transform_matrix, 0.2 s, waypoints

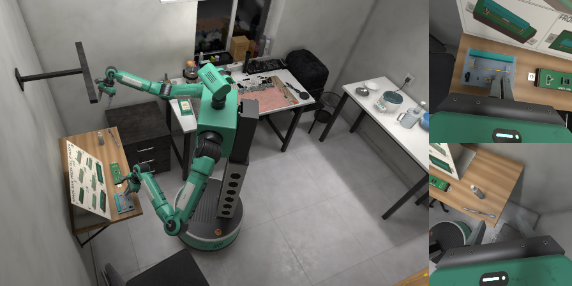R 797 -247 1012, 24 44 -87, 89 -46 1, 70. L 516 312 851, 43 22 -87, 46 -89 0, 4. Base. Camera 95 1255 2459, -3 -66 -75, -99 -8 11
right matrix: 0.391 0.889 0.239 0.797 0.773 -0.458 0.439 -0.247 0.499 0.013 -0.866 1.012; gripper: 0.070
left matrix: 0.772 0.464 0.435 0.516 0.406 -0.886 0.224 0.312 0.489 0.004 -0.872 0.851; gripper: 0.004
base: 0.000 0.000 0.000

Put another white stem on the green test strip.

right matrix: 0.388 0.889 0.244 0.797 0.769 -0.458 0.447 -0.248 0.509 0.014 -0.861 1.012
left matrix: 0.772 0.464 0.434 0.560 0.406 -0.886 0.225 0.237 0.489 0.003 -0.872 0.863; gripper: 0.000
base: 0.000 0.000 0.001
